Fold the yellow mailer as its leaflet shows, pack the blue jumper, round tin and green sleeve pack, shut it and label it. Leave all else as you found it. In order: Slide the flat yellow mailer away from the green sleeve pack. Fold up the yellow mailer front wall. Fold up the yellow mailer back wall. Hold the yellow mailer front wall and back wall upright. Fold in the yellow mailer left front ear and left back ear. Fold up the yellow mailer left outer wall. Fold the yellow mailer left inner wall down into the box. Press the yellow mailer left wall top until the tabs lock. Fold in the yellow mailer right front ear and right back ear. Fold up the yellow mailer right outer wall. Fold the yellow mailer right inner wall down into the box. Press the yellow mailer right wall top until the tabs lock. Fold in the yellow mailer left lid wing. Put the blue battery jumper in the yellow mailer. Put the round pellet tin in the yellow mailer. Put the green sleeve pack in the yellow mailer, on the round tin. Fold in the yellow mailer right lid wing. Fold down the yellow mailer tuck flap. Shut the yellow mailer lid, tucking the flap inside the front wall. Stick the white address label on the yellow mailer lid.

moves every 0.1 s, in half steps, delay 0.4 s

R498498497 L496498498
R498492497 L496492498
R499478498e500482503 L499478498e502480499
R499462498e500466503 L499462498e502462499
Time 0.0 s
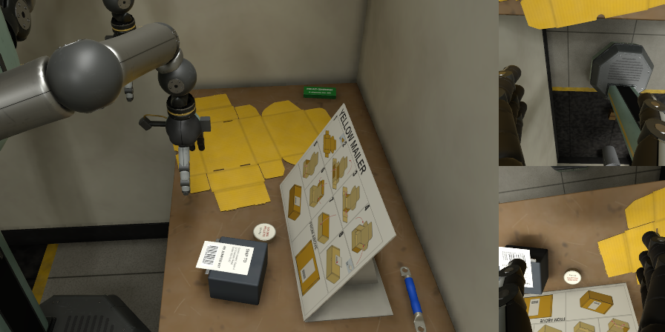C541 R462686465499600500500500600126t500425645i523574647m500574647r477574647e442587397 L419678545500600499500499400126t500576645i523426647m500426647r477426647e366594593

R498454497e500460503 L496454498e502456499
R496458498e500462503 L496456498e500458500
R496466498e501466504 L496464498e503464500
R498482497e504480505 L498482497e504478502
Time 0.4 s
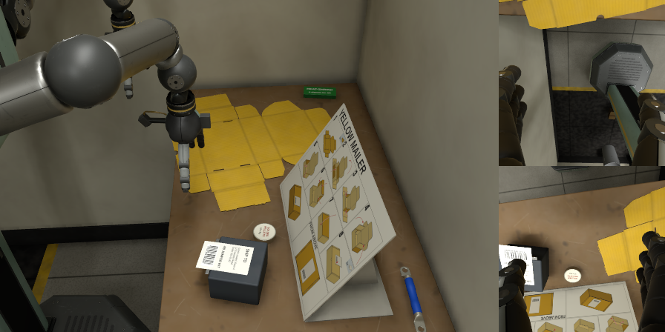C541 R462683465499600500500500600126t500425645i523574647m500574647r477574647e442585397 L420675545500600499500499400126t500576645i523426647m500426647r477426647e366593593

hold
R499500498
L497498500
hold
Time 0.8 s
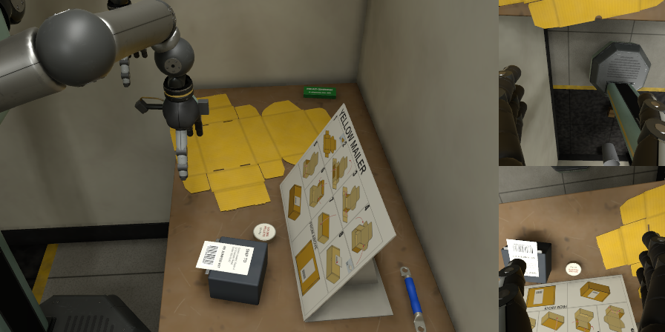C541 R462674465499600500500500600126t500425645i523574647m500574647r477574647e442576397 L419666545500600499500499400126t500576645i523426647m500426647r477426647e366584593

R499498496
R515514471500516500500
R536536442500534500500
R549546425502542499500
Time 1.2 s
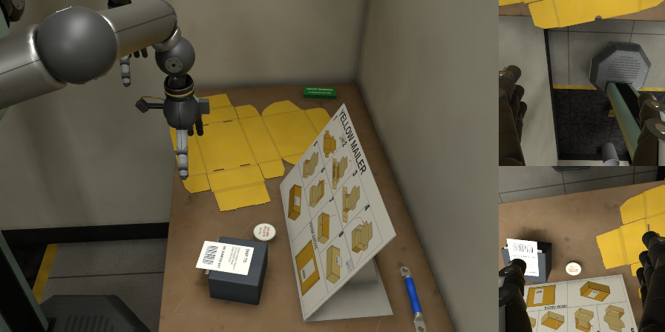C541 R462675465499600500500500600126t500425645i523574647m500574647r477574647e443575397 L420667545500600499500499400126t500576645i523426647m500426647r477426647e366583593

R551548421502544499500
R549548422500544500500
R549546425499544498500e503532465
R549546425499544498500
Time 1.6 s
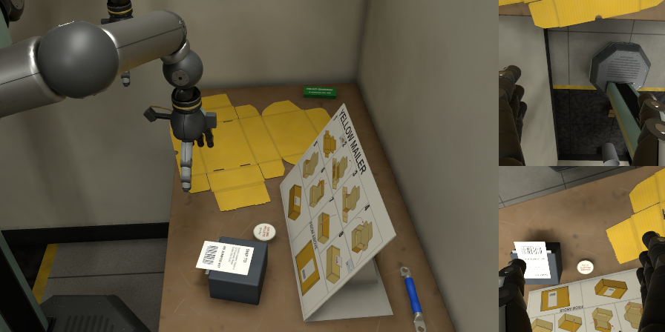C541 R468680457499600500516500599126t500425645i523574647m500574647r477574647e444579393 L419667545500600499500499400126t500576645i523426647m500426647r477426647e366583593

R550546427502542499500
R550546424502542499500
R549544425499542498500
R530530450499528498500
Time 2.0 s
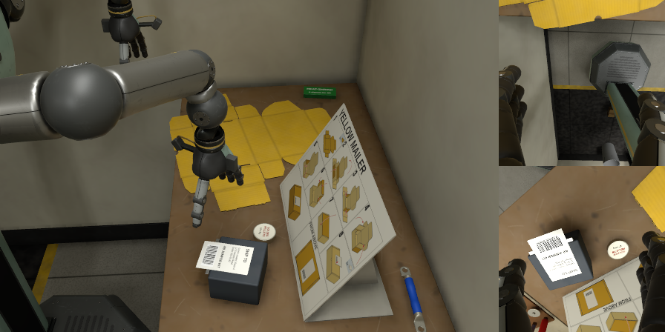C541 R480691440500600500548500587126t500425645i523574647m500574647r477574647e445587382 L420666545500600499500499400126t500576645i523426647m500426647r477426647e366583594

R508510481
hold
R497496500500500500500
hold
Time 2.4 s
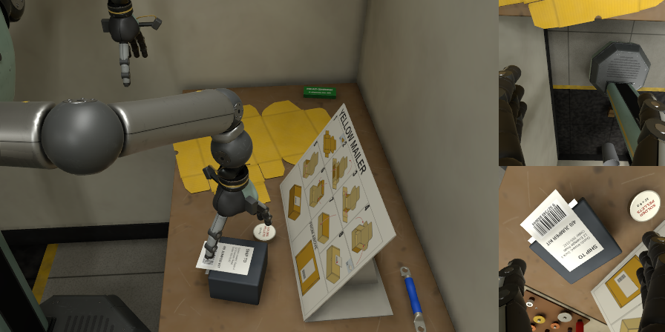C541 R491701424500600500573500568126t500425645i523574647m500574647r477574647e445595375 L420666545500600499500499400126t500576645i523426647m500426647r477426647e366583594

R499498498
hold
hold
R496496498
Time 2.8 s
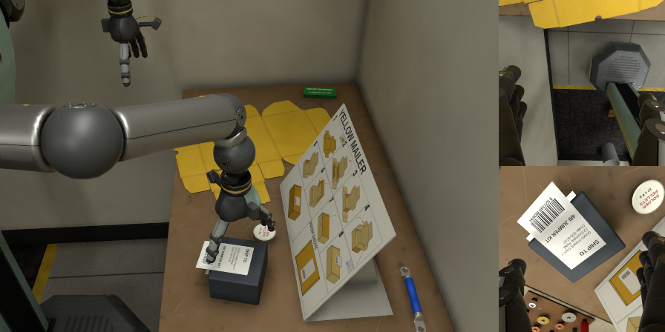C541 R491702424500600500574500567126t500425645i523574647m500574647r477574647e445597374 L419667545500600499500499400126t500576645i523426647m500426647r477426647e366584594

hold
hold
hold
R498498497
L499498498499496498500
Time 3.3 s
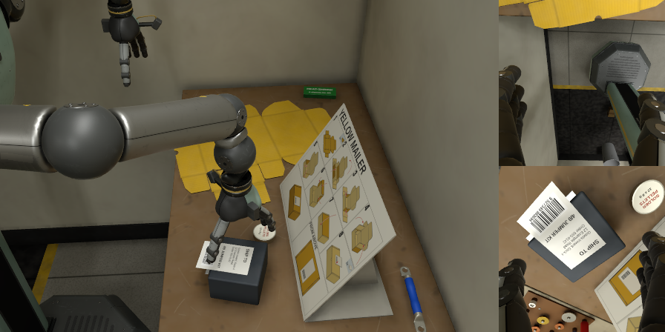C541 R491701424500600500574500567126t500425645i523574647m500574647r477574647e445597374 L420666545500600499500499400126t500576645i523426647m500426647r477426647e366583594

L503502498497490500500
L509506496493482500500
L514508495488474501500
L520512493486466501500
L524518492483458501500
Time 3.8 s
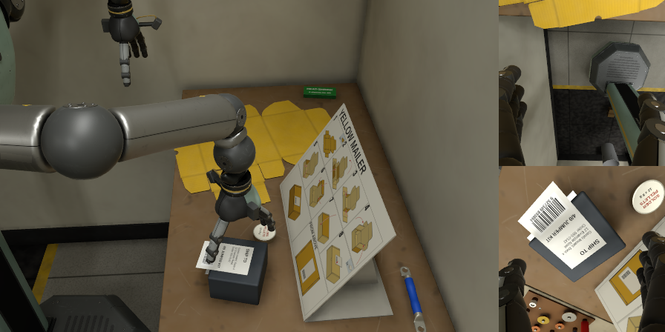C541 R491701424500600500574500567126t500425645i523574647m500574647r477574647e445597374 L420667545501600499501499400126t500576645i523426647m500426647r477426647e366584594

L529524488480452503500
L533528485478448507500e511564504
L537534479474442512500e518582501
L542538473474440515500e526586498
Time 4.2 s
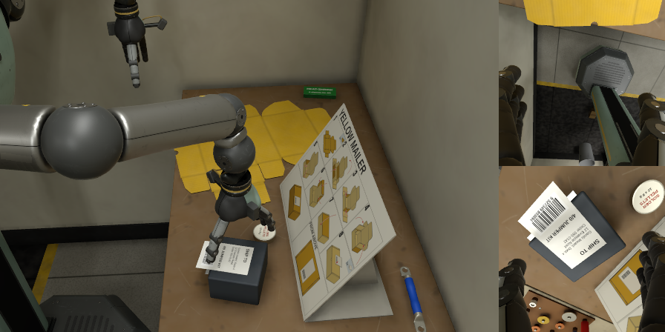C541 R491701424500600500574500567126t500425645i523574647m500574647r477574647e445597374 L423669544501600491520491402126t500576645i523426647m500426647r477426647e366590595

L545544466473440521500e531586491
L552546456474438525500e543586484
L553552444476438531500e555586476
L557554433477442535500e566582467
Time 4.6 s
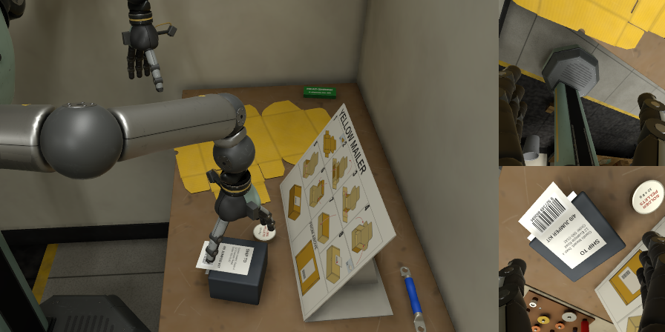C541 R491701424500600500574500567126t500425645i523574647m500574647r477574647e445596374 L432675541502597474558478421126t500576645i523426647m500426647r477426647e368602596

L559554425479444539500e575574460
L557554416486448544500e584564451
L554554409492450546500e592554442
L553550404498454547500e596540434
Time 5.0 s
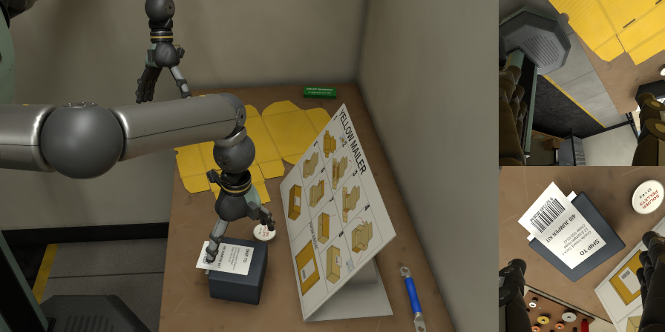C541 R491701424500600500574500567126t500425645i523574647m500574647r477574647e445596374 L443687532501590455591481462126t500576645i523426647m500426647r477426647e376621592

L549546402504458545500e598526428
L548540405510460543500e599512422
L546536412518462539500e597500416
L545530420525464536500e593486411
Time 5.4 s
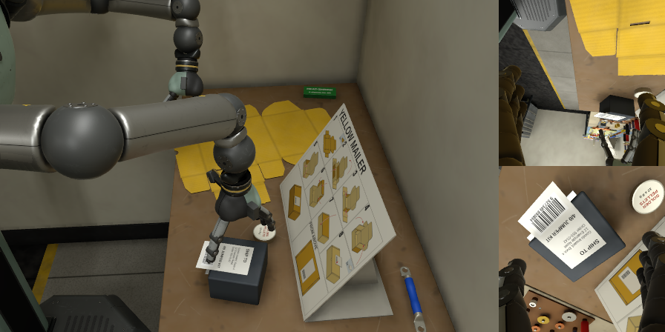C541 R491701424500600500574500567126t500425645i523574647m500574647r477574647e445596374 L456700514493582443599511503126t500576645i523426647m500426647r477426647e394635582

L546524432531464531500e592472407
L549516445534464525500e579466409
L552506456536464518500e568462408
L554500469538464511500e560450411
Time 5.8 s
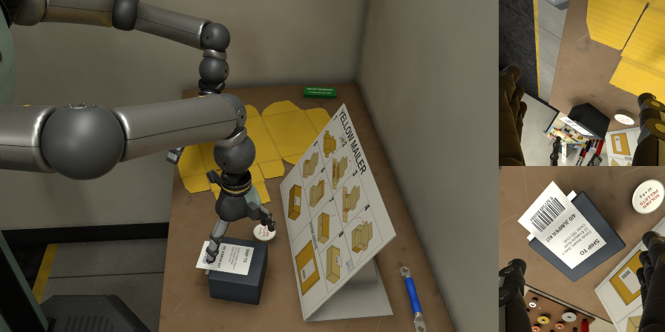C541 R491701424500600500574500567126t500425645i523574647m500574647r477574647e445596374 L467710494483581444585541534126t500576645i523426647m500426647r477426647e416638566

L557492482536464505500e551450416
L561484491534464499500e544450419
L559478498534468495500e535448423
L558472503531470491500e527452427
